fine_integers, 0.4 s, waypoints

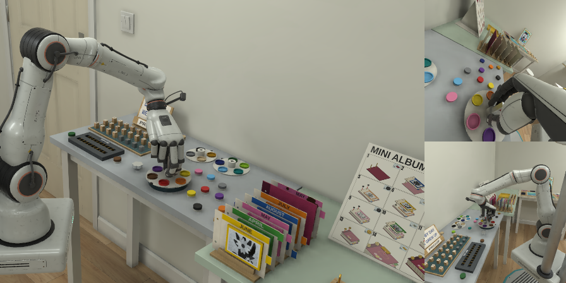R 495 183 855, -2 -1 -100, 32 -95 0, 19, tips 21 47 177, 35 86 178, 9 88 178, -14 61 79, -31 60 72. Base. Camera 333 -1245 1595, 19 90 -40, 98 -17 8
49531,18269,85533,30975,5014,-262,1911,2120,4658,17708,3470,8581,17843,918,8817,17817,-1440,6080,7940,-3134,5965,7215,0,0,0

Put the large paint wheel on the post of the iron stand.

49428,18413,88545,30989,4873,-272,2971,2071,4034,17714,3367,9281,17848,904,9462,17820,-1440,5980,8140,-3134,5865,7415,-1,3,0
